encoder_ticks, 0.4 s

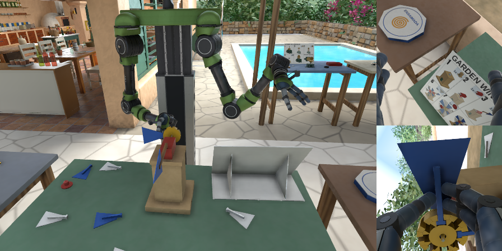R joints -55 -15 106 -132 -63 -69, 467 7 284, 100 -3 -5, -5 0 -100, 6, tips 0 -13 144, 12 11 147, -12 11 146. L joints 70 19 129 61 -106 92, 381 633 410, 54 50 -68, 72 -69 6, 126, tips 0 75 145, 12 -74 147, -12 -74 147. Torso joints 615. Base. Camera 1417 260 797, -89 -11 -44, -11 99 -2
1417,1876,3257,548,1326,1258,6,0,-13,144,12,11,147,-12,11,146,2842,2266,3520,2745,841,3095,126,0,75,145,12,-74,147,-12,-74,147,615,0,0,2048

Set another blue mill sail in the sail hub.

1366,1855,3281,579,1277,1215,18,0,-17,145,12,16,147,-12,18,147,2842,2266,3521,2745,841,3095,126,0,75,145,12,-74,147,-12,-74,147,615,0,0,2048
